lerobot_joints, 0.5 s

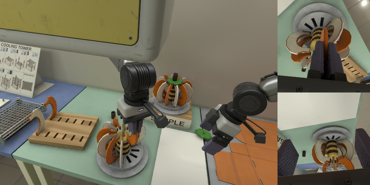R joints 60 76 -130 128 34 -29 -14, 181 -313 196, 0 34 -94, -100 0 0, 94. L joints 58 -9 -124 116 49 -83 1, 123 -81 222, 0 1 -100, -70 72 0, 6. Torso joints 671. Base. Camera -245 -170 577, 84 19 -52, 25 -97 6
{"right_j1.pos": 60.0, "right_j2.pos": 76.0, "right_j3.pos": -130.1, "right_j4.pos": 127.8, "right_j5.pos": 33.9, "right_j6.pos": -29.2, "right_j7.pos": -14.3, "right_grip.pos": 100, "left_j1.pos": 57.8, "left_j2.pos": -8.5, "left_j3.pos": -123.8, "left_j4.pos": 115.9, "left_j5.pos": 49.2, "left_j6.pos": -82.7, "left_j7.pos": 1.1, "left_grip.pos": 7, "t1.pos": 670.6, "forward.pos": 0.0, "left.pos": 0.0, "turn_left.pos": 0.0}

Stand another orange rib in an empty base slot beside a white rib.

{"right_j1.pos": 59.8, "right_j2.pos": 75.8, "right_j3.pos": -130.1, "right_j4.pos": 127.6, "right_j5.pos": 33.7, "right_j6.pos": -29.0, "right_j7.pos": -14.1, "right_grip.pos": 100, "left_j1.pos": 49.3, "left_j2.pos": -6.2, "left_j3.pos": -127.9, "left_j4.pos": 103.5, "left_j5.pos": 41.4, "left_j6.pos": -75.9, "left_j7.pos": -5.3, "left_grip.pos": 0, "t1.pos": 671.7, "forward.pos": 0.0, "left.pos": 0.0, "turn_left.pos": 0.0}
